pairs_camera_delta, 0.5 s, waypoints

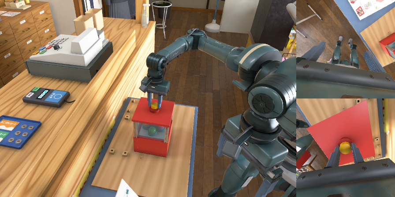R 29 24 986, -1 79 61, -93 -23 28, 32. L 203 160 496, -1 79 61, -42 -55 72, 110. Base. Camera 876, 1 -79 -61

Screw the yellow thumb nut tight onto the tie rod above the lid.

R: position x=-2 y=+2 z=+0 rotation rx=+0.1 ry=-2.1 rz=-1.7 grip=+7 | L: position x=-1 y=+0 z=-1 | base forward=+0 left=+0 turn_left=+0.0
